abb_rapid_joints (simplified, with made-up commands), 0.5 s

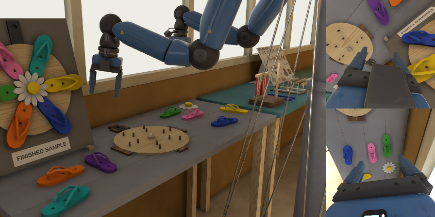R joints -13 25 89 3 -111 95, 572 -93 268, 4 6 -100, 99 15 5, 94. L joints 24 12 100 -2 -104 106, 492 407 226, 12 10 -99, 76 64 15, 76. Torso joints 845. Base. Camera -380 1078 461, 64 -72 -27, -75 -67 -1
T_ROB_R: MoveAbsJ [-12.7,25.1,88.8,3.3,-110.5,94.9], v10, fine, tool0;
T_ROB_R: g_MoveTo 94.0;
T_ROB_L: MoveAbsJ [23.7,12.2,99.9,-2.5,-103.6,105.5], v10, fine, tool0;
T_ROB_L: g_MoveTo 75.8;
Set_torso [845.0];
Set_base [0.0,0.0,0.0];

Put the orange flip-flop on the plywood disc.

T_ROB_R: MoveAbsJ [-12.7,25.3,88.4,3.2,-110.3,94.9], v10, fine, tool0;
T_ROB_L: MoveAbsJ [28.8,0.5,91.2,-13.0,-64.5,81.7], v300, fine, tool0;
T_ROB_L: g_MoveTo 69.0;
Set_base [-0.2,-0.1,0.0];
